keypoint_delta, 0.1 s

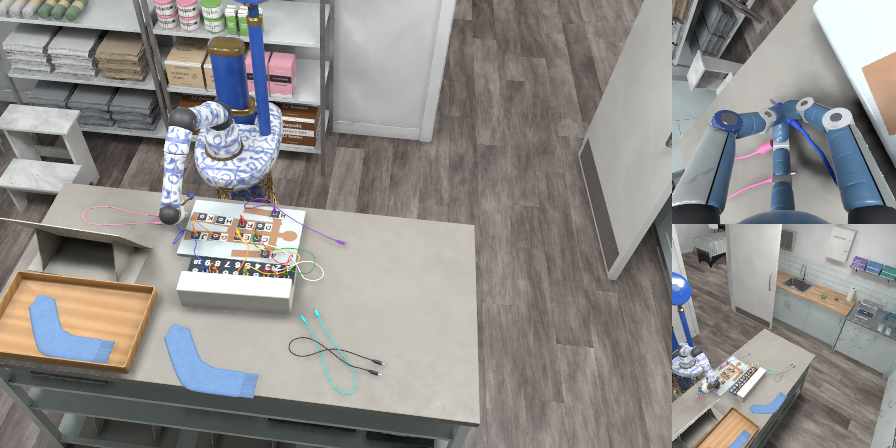R -602 1778 1562, -18 70 69, 20 71 -68, 1, tips 0 -6 143, 10 0 144, -10 2 144. Base. Camera 1796, 1 76 65, 100 -1 0

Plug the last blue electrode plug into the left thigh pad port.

R500487500497490510503511490t500517489i474491480m526489480 B500500500
